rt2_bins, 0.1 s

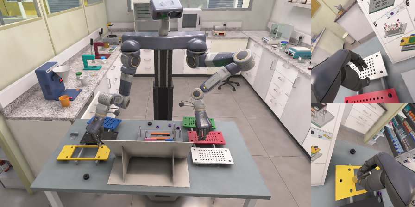R 489 -361 121, 1 0 -100, 85 -52 1, 0, tips 15 37 124, 24 52 125, 7 52 124, -10 42 56, -22 42 51. L 448 204 123, 7 1 -100, -98 -20 -7, 24, tips 15 -27 124, 23 -66 126, 6 -67 125, -10 -40 66, -21 -39 59. Base. Camera 1283 -4 854, -85 -4 -52, -3 100 -2

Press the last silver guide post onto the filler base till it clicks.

0 117 143 132 129 128 131 255 128 128 128 128 128 128 128 128 128 128 128 128 128 128 128 138 136 119 129 129 118 191 128 128 128 128 128 128 128 128 128 128 128 128 128 128 128 128 128 128
